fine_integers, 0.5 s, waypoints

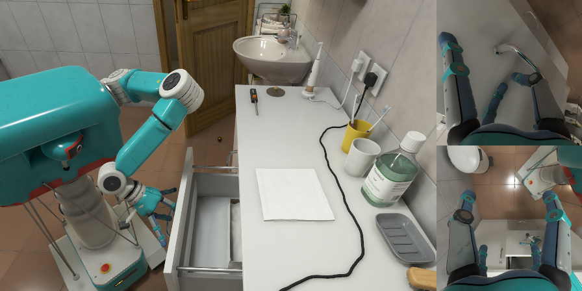R 349 -205 1028, 0 0 -100, 0 100 0, 126, tips 0 -73 123, 72 0 123, 0 72 123, -72 0 123. L 472 164 750, 46 46 -76, -53 -54 -65, 13, tips 0 13 123, 93 0 111, 0 -13 123, -95 0 110. Camera 883 -46 1402, -55 53 -64, 68 73 2
34877,-20456,102753,17,-31412,0,12610,0,-7255,12322,7236,0,12328,0,7239,12328,-7237,0,12328,47219,16361,75007,-22829,9306,-3490,1281,0,1347,12309,9285,0,11150,0,-1274,12300,-9497,0,10972

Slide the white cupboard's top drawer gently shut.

34931,-20463,102784,24,-31411,10,12610,0,-7253,12323,7235,0,12329,0,7235,12329,-7235,0,12329,54547,23844,75088,-20756,8452,-4364,2261,0,1353,12309,9574,0,10804,0,-2323,12603,-9626,0,10849
